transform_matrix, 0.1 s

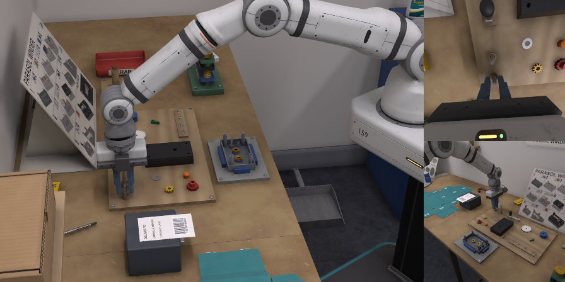R 688 -296 32, -1 0 -100, -88 47 1, 17. Base. Camera 1316 889 1020, -50 -67 -54, -80 60 0
matrix: -0.472 -0.881 -0.011 0.688 -0.881 0.472 0.004 -0.296 0.002 0.011 -1.000 0.032; gripper: 0.017
base: 0.000 0.000 0.000

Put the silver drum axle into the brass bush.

matrix: -0.473 -0.881 -0.009 0.687 -0.881 0.472 0.003 -0.296 0.001 0.009 -1.000 0.031; gripper: 0.014
